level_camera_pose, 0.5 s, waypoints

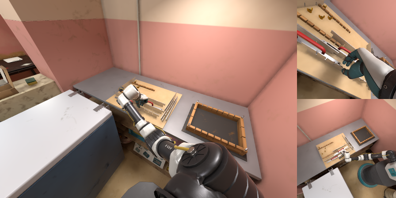R -52 560 601, 0 100 0, 51 0 86, 13, tips 15 33 125, 23 61 126, 6 61 125, -10 40 66, -21 39 60. Base. Head -45 38. Camera 630, 1 64 77, 100 -2 0
R487640400500600500551500586013t500500500i500500500m500500500r500500500l500500500 B500500500 E500500

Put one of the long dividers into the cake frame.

R487645400500600500551500586013t501500500m500500501r500500501l501500499
